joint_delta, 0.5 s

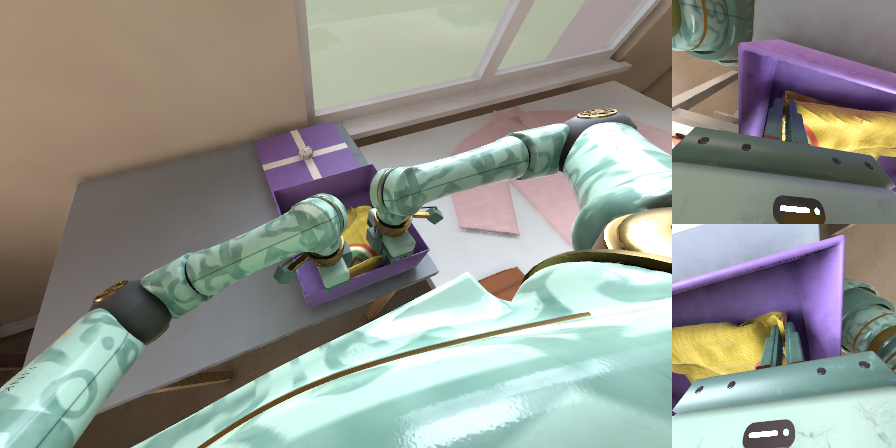R joints 72 60 -95 135 99 -98 22, 287 -225 40, -14 0 -99, -99 8 14, 6. L joints 59 -2 -82 100 103 -124 46, 286 -92 40, -15 -5 -99, 99 -6 -14, 6. Torso joints 312. Base. Head -25 58. Camera 139 -29 533, 48 -22 -85, -42 -91 0

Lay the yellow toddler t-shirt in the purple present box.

R486500506489446517487498 L487498509484451496472497 B500500500
